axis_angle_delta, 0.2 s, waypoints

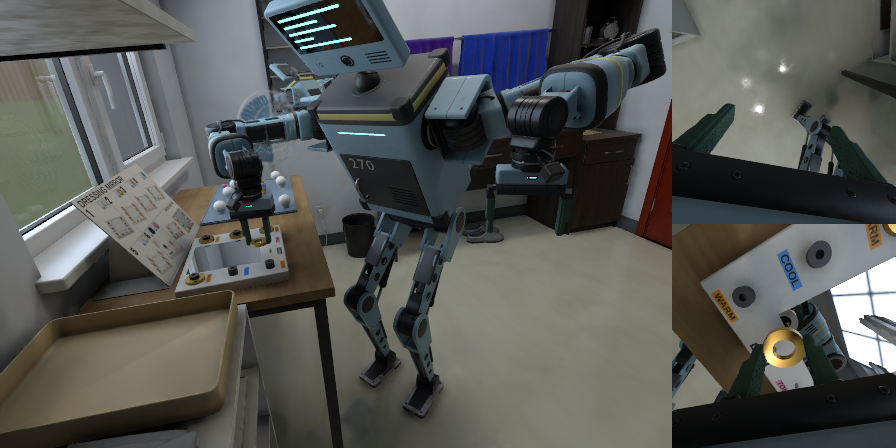R 474 -129 84, -1 0 -100, 68 -73 -1, 44. L 237 460 172, -1 1 -100, 41 -91 -1, 110. Base. Camera 927 646 474, -64 -66 -39, -69 72 -9

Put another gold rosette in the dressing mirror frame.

right position: 1.6 4.7 -0.5; rotation: 0.19 -0.04 0.98 2.5; gripper: 3.8
left position: 0.0 0.0 0.0
